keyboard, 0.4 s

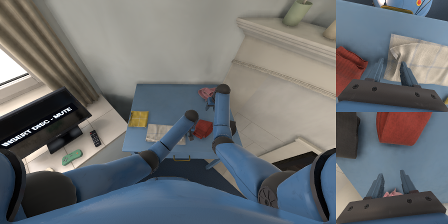R 309 735 521, 0 99 14, -100 0 1, 45. L 109 793 352, -8 100 0, -99 -8 7, 46. Base. Head 0 56. Camera 987, 0 83 56, 100 0 0

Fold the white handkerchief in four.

L> d1 r17 s7 l2 x10
